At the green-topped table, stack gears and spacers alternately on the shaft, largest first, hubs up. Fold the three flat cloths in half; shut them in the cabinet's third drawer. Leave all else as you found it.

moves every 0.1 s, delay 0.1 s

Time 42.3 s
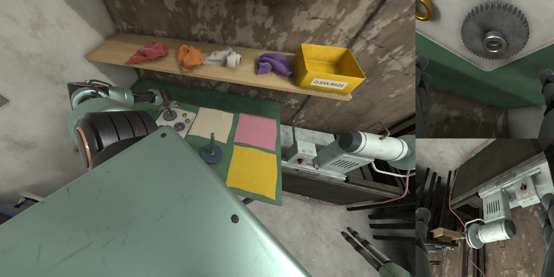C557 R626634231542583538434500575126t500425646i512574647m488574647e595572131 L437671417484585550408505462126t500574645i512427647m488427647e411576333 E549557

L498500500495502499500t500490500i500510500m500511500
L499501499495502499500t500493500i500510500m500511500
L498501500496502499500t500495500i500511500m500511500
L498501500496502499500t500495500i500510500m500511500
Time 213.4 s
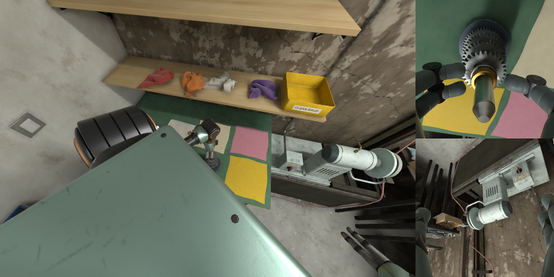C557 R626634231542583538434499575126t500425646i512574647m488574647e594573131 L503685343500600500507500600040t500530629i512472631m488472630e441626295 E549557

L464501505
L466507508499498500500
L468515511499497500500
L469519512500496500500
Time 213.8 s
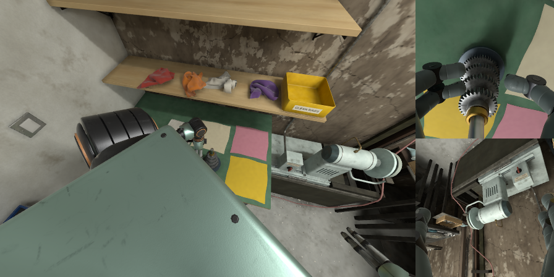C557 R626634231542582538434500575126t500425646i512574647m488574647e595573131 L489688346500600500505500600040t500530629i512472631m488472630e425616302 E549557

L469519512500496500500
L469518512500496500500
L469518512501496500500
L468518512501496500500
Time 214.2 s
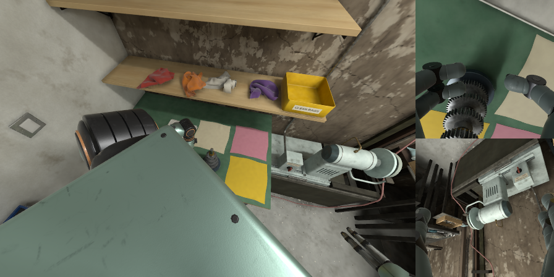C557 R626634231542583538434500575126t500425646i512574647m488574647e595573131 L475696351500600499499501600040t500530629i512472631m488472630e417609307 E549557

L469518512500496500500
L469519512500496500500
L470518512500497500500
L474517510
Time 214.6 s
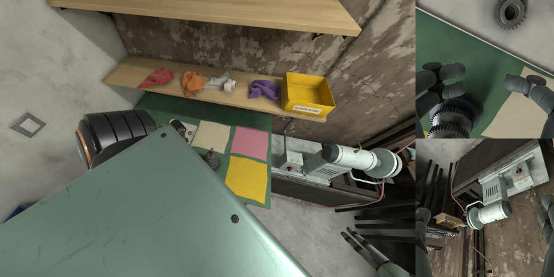C557 R626634231542583538434500575126t500425646i512574647m488574647e595573131 L461705357500600499493501600040t500530629i512472631m488472630e414605309 E549557

L478518509501499500500
L479518509
L480518509
L480518509
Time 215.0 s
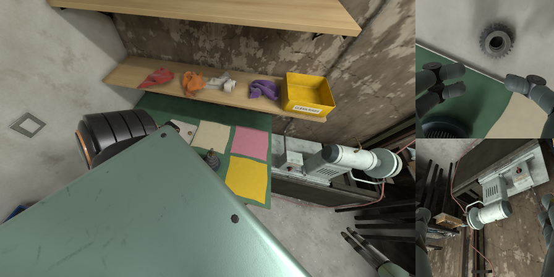C557 R626634231542583538434500575126t500425646i512574647m488574647e595573131 L451713362500600500491500600040t500530629i512472631m488472630e416606309 E549557

L481516508
L488509504
L496502501
L499500499
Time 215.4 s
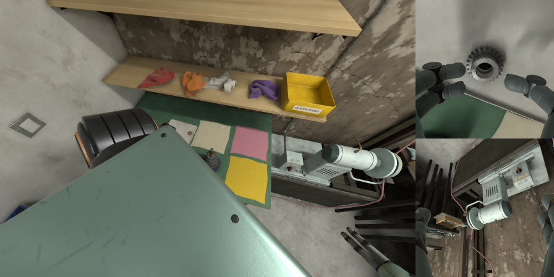C557 R626634231542583538434500575126t500425646i512574647m488574647e595573131 L445719364500600500491500600040t500530629i512472631m488472630e419609310 E549557

hold
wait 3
L500499500
hold
L500499499
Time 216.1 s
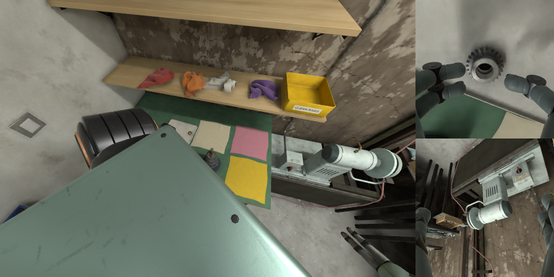C557 R626634231542583538434500575126t500425646i512574647m488574647e595573131 L445719364500600500491500600040t500530629i512472631m488472630e419609310 E549557

L500499499
hold
L500501500
L500504499
L500507499500501499500
L500508499
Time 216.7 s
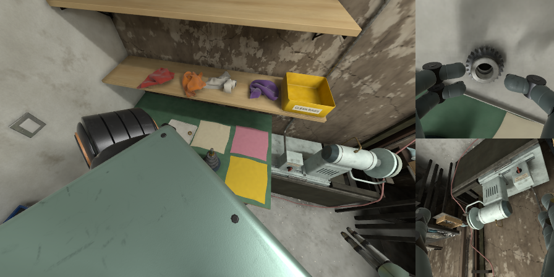C557 R626634231542583538434500575126t500425646i512574647m488574647e595573131 L446720364500600500492500600040t500530629i512472631m488472630e420610309 E549557

L500507500
L500507500
L500507499
L499507499
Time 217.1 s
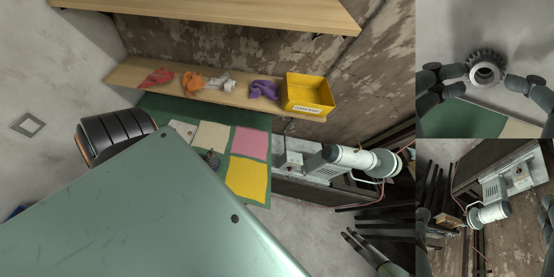C557 R626634231542583538434500575126t500425646i512574647m488574647e595573131 L446723364500600500492500600040t500530629i512472631m488472630e423612309 E549557

L499505500
hold
hold
hold
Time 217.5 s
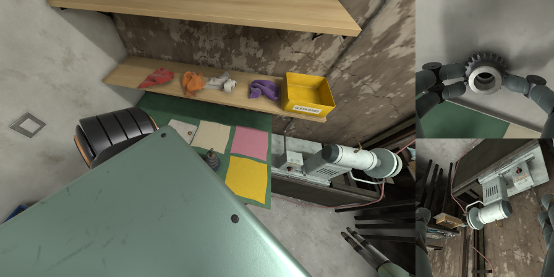C557 R626634231542583538434500575126t500425646i512574647m488574647e595573131 L446726364500600500492500600040t500530629i512472630m488472630e425614309 E549557

hold
Lt500494500i500504500m500505500
hold
Li500505500
Lt500502500i500504500m500505500
Li500504500m500505500
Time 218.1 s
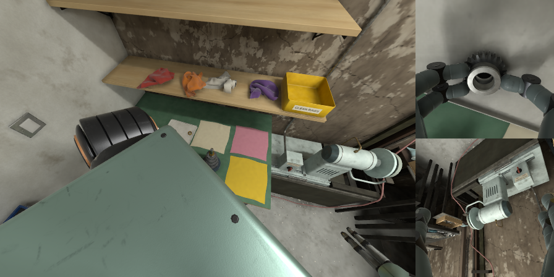C557 R626634231542583538434500575126t500425646i512574647m488574647e595573131 L446726364500600500492500600031t500525629i512477630m488477630e425614309 E549557

Li500500501
Lt500499500m500500501
Lt500496499i500501499m500501499
Lt500493498i500504499m500503499
Li500505498m500504498
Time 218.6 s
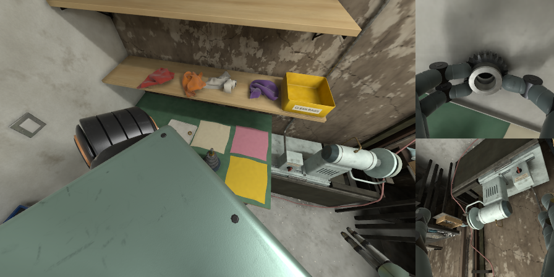C557 R626634231542583538434500575126t500425646i512574647m488574647e595573131 L446726364500600500492500600029t500526629i512478630m488480630e425614309 E549557

Lt500493498i500506498m500506498
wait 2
L499498500
L499496500
L499495500
L500494499
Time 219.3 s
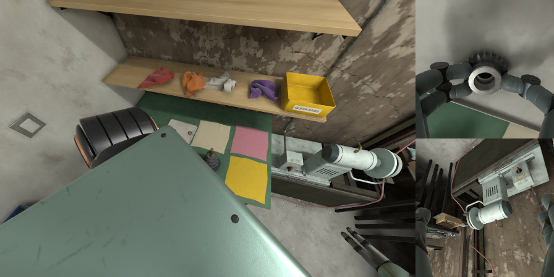C557 R626634231542583538434500575126t500425646i512574647m488574647e595573131 L446725364500600500492500600028t500524629i512479630m488480631e425613309 E549557

L500492499
L499490500
L499489500
L500490499
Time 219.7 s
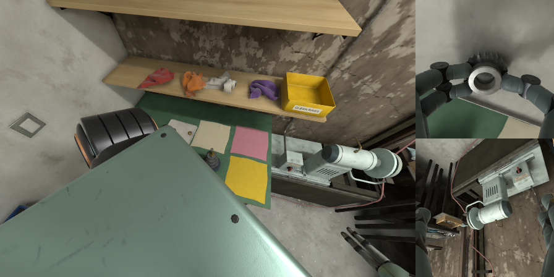C557 R626634231542583538434500575126t500425646i512574647m488574647e595573131 L445722364500600500492500600028t500524629i512479630m488480631e422612309 E549557

L500493500
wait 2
L500499499
hold
L501497499
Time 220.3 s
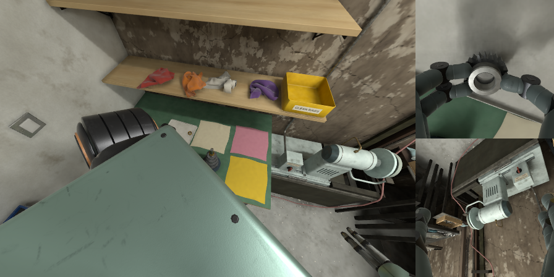C557 R626634231542583538434500575126t500425646i512574647m488574647e595573131 L446720364500600500492500600028t500524629i512479630m488480631e420610309 E549557

L502495498
L503494497
L505493497
L506491497500501500500
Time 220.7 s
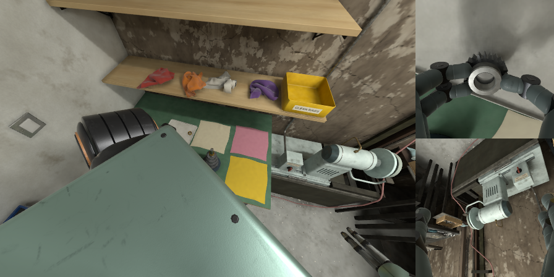C557 R626634231542583538434500575126t500425646i512574647m488574647e595573131 L447719364500600500492500600028t500524629i512479630m488480631e419609309 E549557

L508489496
L509488496500501500500
L511486495
L512484494499501500500
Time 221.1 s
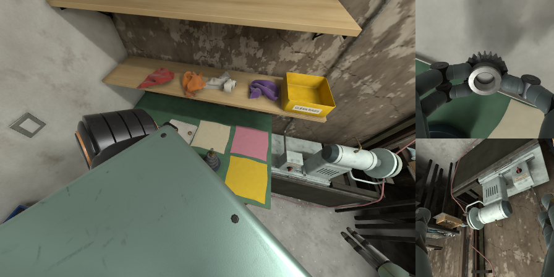C557 R626634231542583538434500575126t500425646i512574647m488574647e595573131 L450715363500600500494500600028t500524629i512479630m488480631e417607309 E549557

L513483494500502500500
L514481494500502500500
L516480493
L516480493500501500500
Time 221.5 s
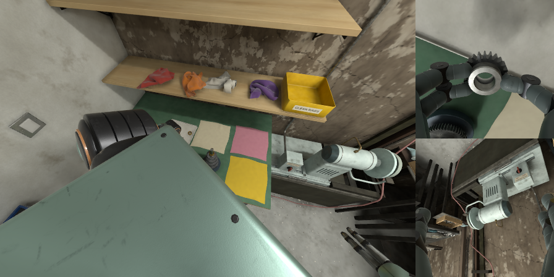C557 R626634231542583538434500575126t500425646i512574647m488574647e595573131 L456708360500600500496500600028t500524629i512479630m488480631e414604310 E549557

L516479493500502500500
L516479493
L515479493500501500500
L515479493499502500500
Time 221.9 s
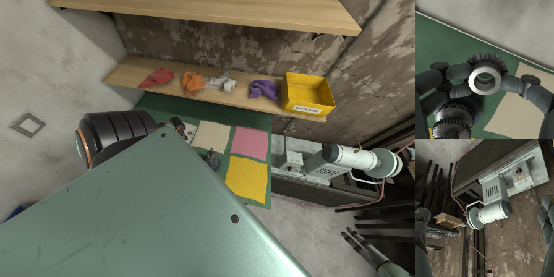C557 R626634231542583538434500575126t500425646i512574647m488574647e595573131 L464699357500600500498500600028t500524629i512479630m488480631e412601312 E549557

L515478494
L516478494500501500500
L516479493500502500500
L516479493
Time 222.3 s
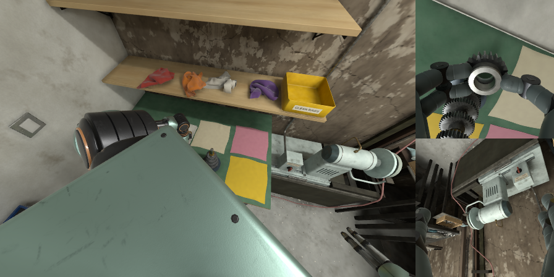C557 R626634231542583538434500575126t500425646i512574647m488574647e595573131 L470690355499600500500500600028t500524629i512479630m488480631e411598315 E549557

L516479493500501500500
L517480493500501500500
L517481493500502500500
L517481492
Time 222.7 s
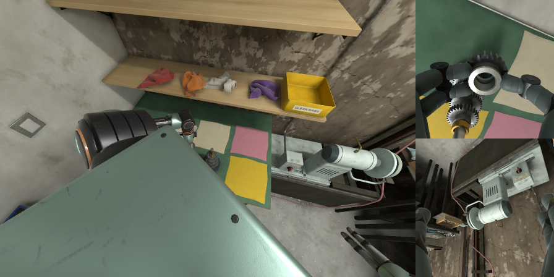C557 R626634231542583538434500575126t500425646i512574647m488574647e595573131 L478681352499600500502500600028t500524629i512479630m488480631e412597317 E549557

L518482492500501500500
L520482492500501499500
L520482492500502499500
L521484492500502500500
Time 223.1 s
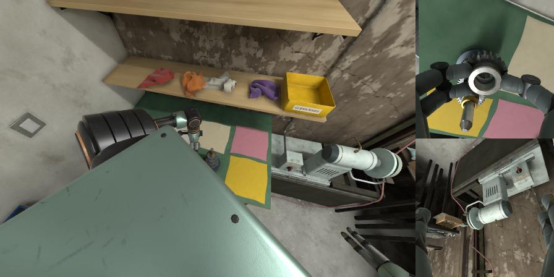C557 R626634231542583538434500575126t500425646i512574647m488574647e595573131 L486673349500600500504500600028t500524629i512479630m488480631e415602316 E549557

L522488491
L520492492500501500500
L519495493
L518497493
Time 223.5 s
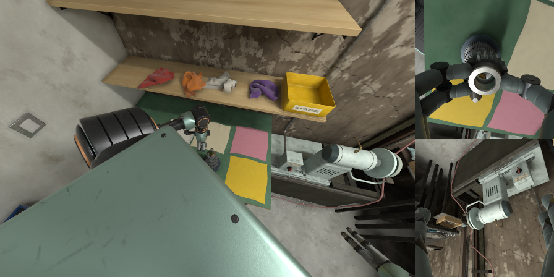C557 R626634231542583538434500575126t500425646i512574647m488574647e595573131 L496668346500600500506500600028t500524629i512479630m488480631e424612311 E549557

L516498494499500500500
L514498495
L512498495
L510499496
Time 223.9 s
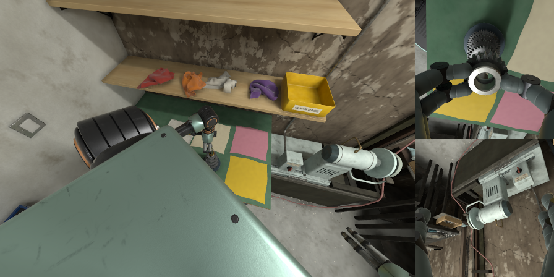C557 R626634231542583538434500575126t500425646i512574647m488574647e594573131 L503668344500600499507501600028t500524629i512479630m488480631e435621305 E549557

L508499497
L506499497
L504499498
hold
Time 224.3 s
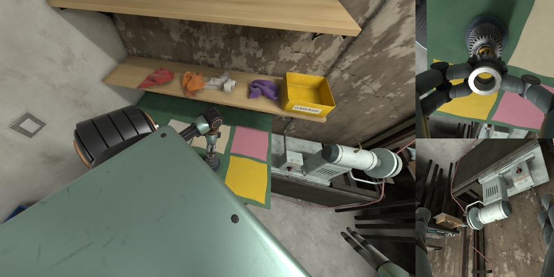C557 R626634231542583538434500575126t500425646i512574647m488574647e594573131 L507668342500600499507501600028t500524629i512479630m488480631e441625301 E549557

hold
hold
hold
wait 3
L499502500
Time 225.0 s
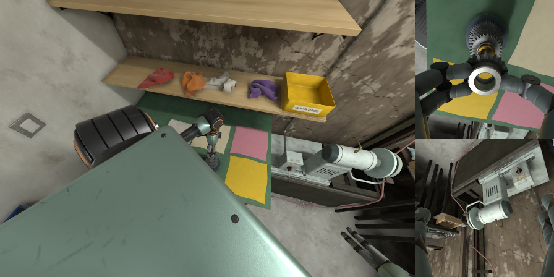C557 R626634231542583538434500575126t500425646i512574647m488574647e594573131 L508668342500600499507501600028t500524629i512479630m488480631e442625301 E549557

L498506500
L498508500
L499508500
L499507499
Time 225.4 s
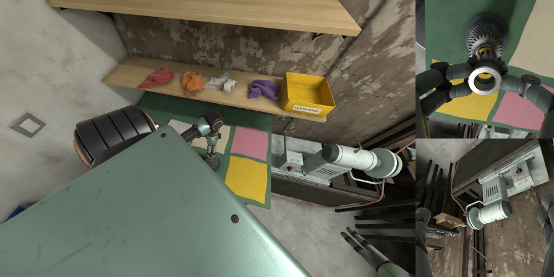C557 R626634231542583538434500575126t500425646i512574647m488574647e594573131 L508671342500600499507501600028t500524629i512479630m488480631e442625300 E549557

L499508499
L499511500
L499514500
L499514500
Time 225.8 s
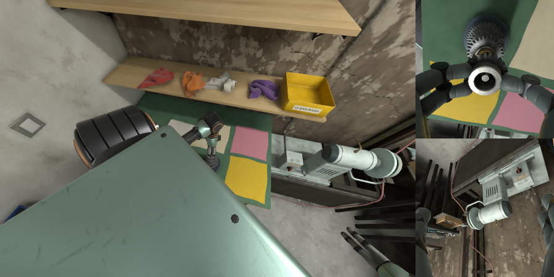C557 R626634231542583538434500575126t500425646i512574647m488574647e594573131 L508675342500600499507501600028t500524629i512479630m488480631e443626298 E549557

L499514499
L499509499
L499505499
L499503500
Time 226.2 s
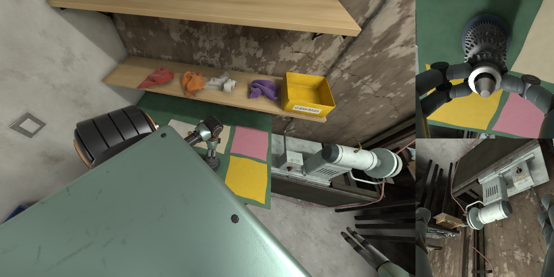C557 R626634231542583538434500575126t500425646i512574647m488574647e594573131 L508681342500600499507501600028t500524629i512479630m488480631e444627295 E549557

L499503500
hold
hold
hold
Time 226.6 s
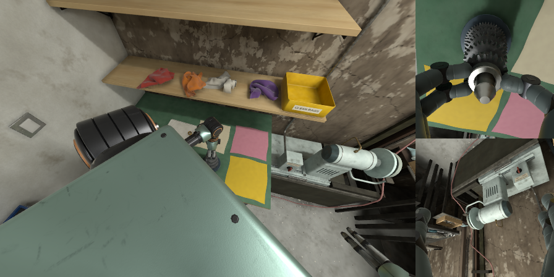C557 R626634231542583538434500575126t500425646i512574647m488574647e594573131 L508683342500600499507501600028t500524629i512479630m488480631e444627295 E549557

L498499499t500497499i500503499m500503499
Lt500501500i500501500m500501500
L499499500t500502500i500498500m500498500
Lt500503500i500497500m500497500
Lt500503500i500495500m500496500
Lt500505500i500494500m500493500
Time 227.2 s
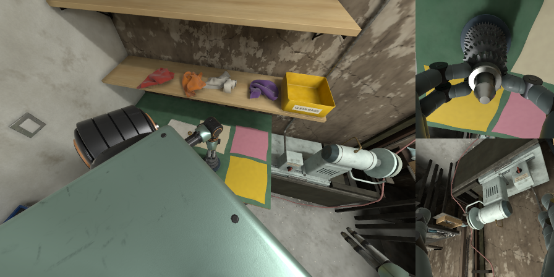C557 R626634231542583538434500575126t500425646i512574647m488574647e594573131 L508683342500600499507501600031t500527630i512478631m488478631e444627295 E549557

Lt500503500i500495500
hold
hold
hold
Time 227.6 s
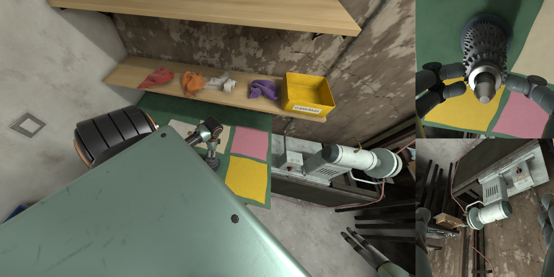C557 R626634231542583538434500575126t500425646i512574647m488574647e594573131 L508683342500600499507501600042t500531630i512472631m488472631e444627295 E549557

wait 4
L499493499501500499500
L496487500
L482489503501496500500
L469494505500492500500
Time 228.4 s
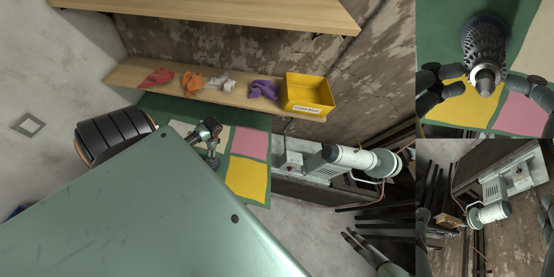C557 R626634231542583538434500575126t500425646i512574647m488574647e594573131 L507680342501600500507500600042t500531630i512471631m488471631e442627296 E549557

L463496507500491500500
L464496508500490500500
L475498509500486499500
L489501511500483499500
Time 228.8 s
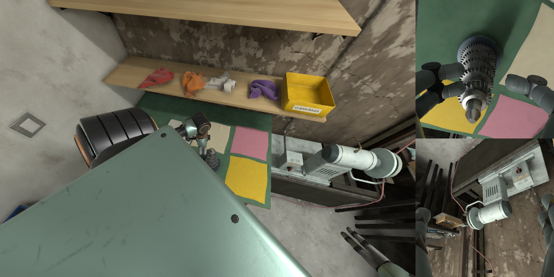C557 R626634231542582538434500575126t500425646i512574647m488574647e595573131 L493678345500600501493499600042t500531630i512471631m488471631e424615306 E549557

L494502513500481500500
L495502513500481500500
L494502512500481500500
L493502513500481500500
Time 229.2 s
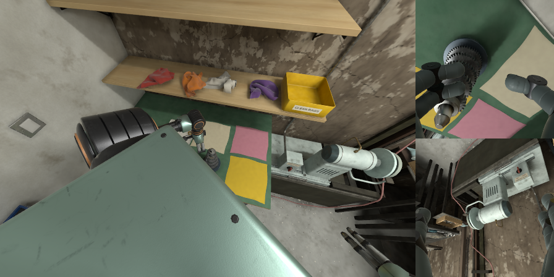C557 R626634231542583538434500575126t500425646i512574647m488574647e594573131 L489679351501600501466500594042t500531630i512471631m488471631e420610311 E549557

L493501513500482500500
L493502513500481500500
L493502512500481500500
L494502512500481500500
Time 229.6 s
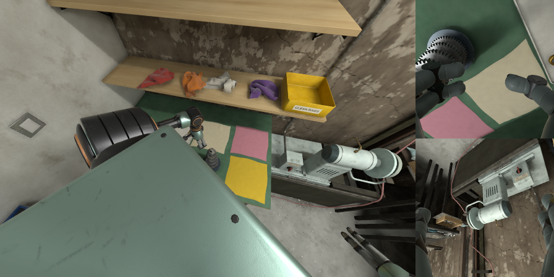C557 R626634231542583538434500575126t500425646i512574647m488574647e595573131 L487680357500600500440500580042t500531630i512471631m488471631e421608314 E549557

L494502513500481500500
L493501512500481500500
L493501512501481500500
L493502512501482500500
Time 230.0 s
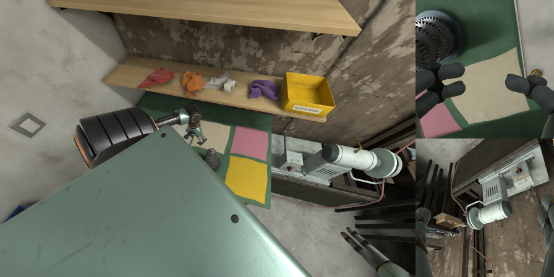C557 R626634231542583538434500575126t500425646i512574647m488574647e594573131 L484681363500600500419500559042t500531630i512471631m488471631e421606317 E549557

L494502512500482500500
L494502513500481500500
L493501513500481500500
L493501513500481500500
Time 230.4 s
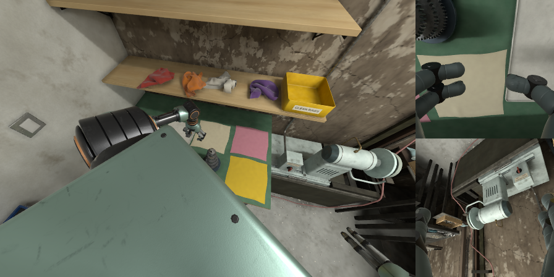C557 R626634231542583538434500575126t500425646i512574647m488574647e595573131 L482682368500600500406500534042t500531630i512471631m488471631e422605319 E549557

L494502512500481500500
L493502512501481500500
L493502512501481500500
L494502512500481500500
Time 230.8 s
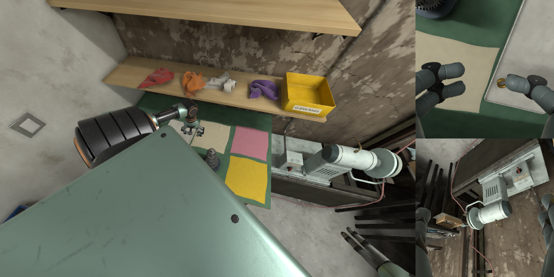C557 R626634231542583538434500575126t500425646i512574647m488574647e595573131 L479684374499600500400499505042t500531630i512471631m488471631e423605321 E549557

L494502512500482500500
L494501512500482500500
L494501513500481500500
L493502512501481500500
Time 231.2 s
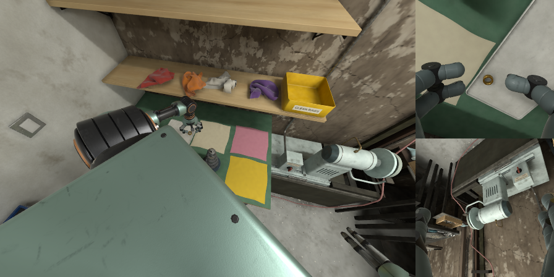C557 R626634231542583538434500575126t500425646i512574647m488574647e595573131 L476685380499600500403499476042t500531630i512471631m488471631e425605323 E549557

L493502512501481500500
L494501512500482500500
L494502512500481500500
L494502512501482500500
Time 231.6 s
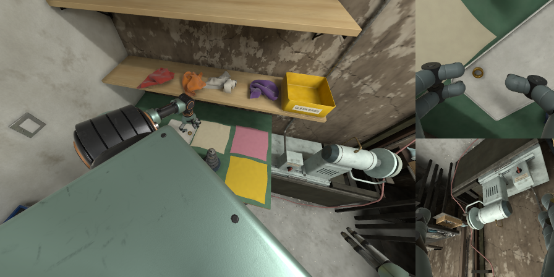C557 R626634231542583538434500575126t500425646i512574647m488574647e595573131 L474686386499600500414499449042t500531630i512471631m488471631e428605325 E549557

L496500507501489500500
hold
L499499499
hold
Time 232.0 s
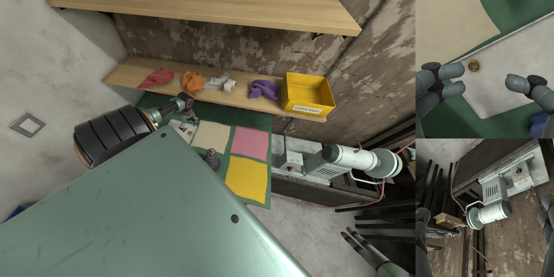C557 R626634231542583538434500575126t500425646i512574647m488574647e595573130 L472686389499600500424500435042t500531630i512471631m488471631e429605326 E549557

hold
hold
L500499499
hold
L500499499
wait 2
Re502499500
R499503499e502502500 L499503499e500504501
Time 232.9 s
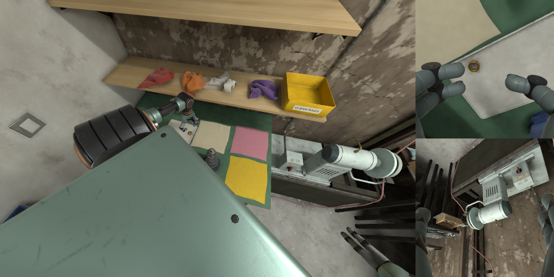C557 R626634231542583538434500575126t500425646i512574647m488574647e595573131 L472686389499600500424500435042t500531630i512471631m488471631e429605326 E549557

R499509499e501509500 L499509499e500510500
R500515499e500517500 L500516499e501517500
R500521499e493533499 L500521500e502522500
R499525499e488544499 L500524500e503523499
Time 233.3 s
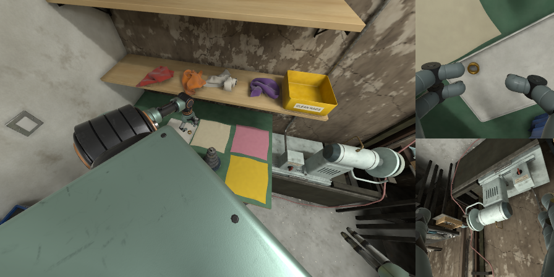C557 R626634231542583538434500575126t500425646i512574647m488574647e595572131 L472687389499600500424500435042t500531630i512471631m488471631e429605326 E549557

R499524499e491537500 L499523499e502523499
R499521499e498525500 L499520499e501521500
R499518499e501518500 L499518499e500520500
R499518499e501518500 L500518499e500519500
